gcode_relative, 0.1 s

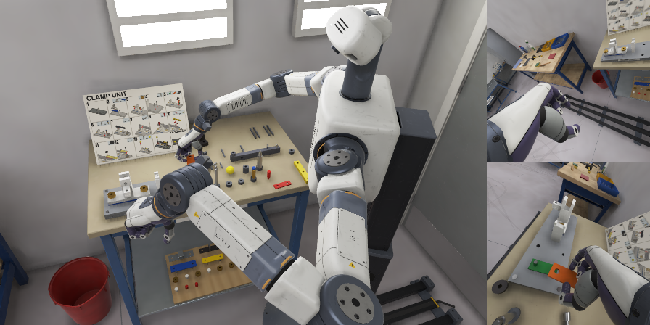R 593 -197 93, -16 20 -97, 93 36 -8, 16, tips 17 25 107, 18 67 107, 6 44 65, -10 42 58, -21 41 52. L 450 400 388, 0 0 -100, -98 18 0, 25, tips 15 -19 125, 15 -75 125, 7 -43 74, -10 -40 66, -22 -39 60. Base. Camera 162 862 1015, 15 -76 -63, -98 -21 2

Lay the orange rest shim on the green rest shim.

T1 G91 G1 X-0.8 Y15.4 Z-6.2 A0.8 B-0.1 C1.8 S11.9
T2 G91 G1 X0.0 Y0.0 Z0.0 A0.0 B0.0 C0.0 S25.7
